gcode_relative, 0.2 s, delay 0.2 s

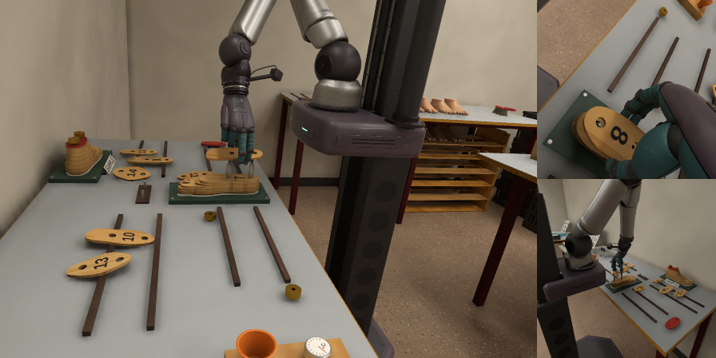R 300 50 112, 0 -25 -97, -4 97 -25, 48, tips 15 14 125, 23 77 125, 6 77 125, -10 43 56, -22 42 51. Base. Camera 458 899 378, -25 -90 -35, -97 23 10

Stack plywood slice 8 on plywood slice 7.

G91 G1 X0.6 Y0.7 Z-9.3 A0.0 B0.0 C0.0 S33.6
